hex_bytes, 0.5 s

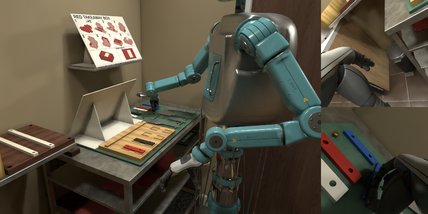R -38 556 1556, 2 100 8, 33 -8 94, 0, tips 18 37 105, 21 53 107, 6 44 69. L 72 528 678, 0 100 0, 100 0 1, 96, tips 15 12 123, 21 -106 124, 4 -106 125. Base. Camera 1432, 0 32 95, 100 0 0

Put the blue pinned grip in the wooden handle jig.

7EE7E76ED800800800FEA8038127FA8008008008008017C8800800800800800800000800800800800800800800800800800800800
